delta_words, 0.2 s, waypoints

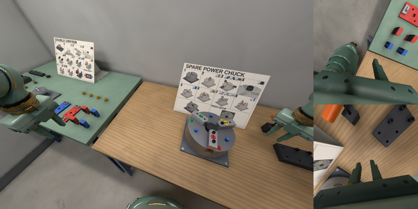R 513 423 214, -1 100 -1, 57 0 -82, 26. L -373 342 200, 0 100 -1, 18 0 98, 42. Base. Camera 538, 0 72 69, 100 0 0

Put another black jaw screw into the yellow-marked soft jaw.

R right 42 down 12 near 10 ccw 17 L right 0 B500500500
